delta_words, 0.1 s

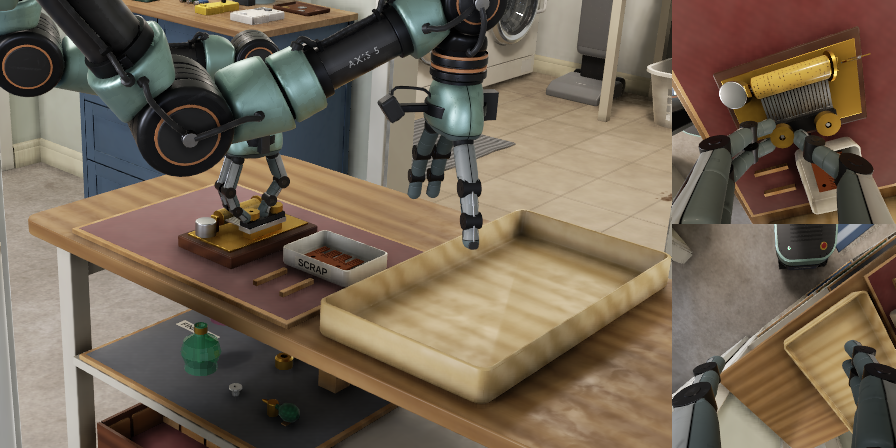R 139 436 1148, 0 100 0, -26 -1 97, 126, tips 0 -75 146, 12 74 147, -12 74 147. L -102 614 1583, 0 100 0, 88 0 48, 18, tips 0 18 145, 12 -17 146, -12 -16 146. Base. Camera 693, 1 37 93, 100 -4 0

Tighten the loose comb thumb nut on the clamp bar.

R right 0 L up 1 away 1 ccw 17 open 2t500502500i500498500m500498500 B500500500
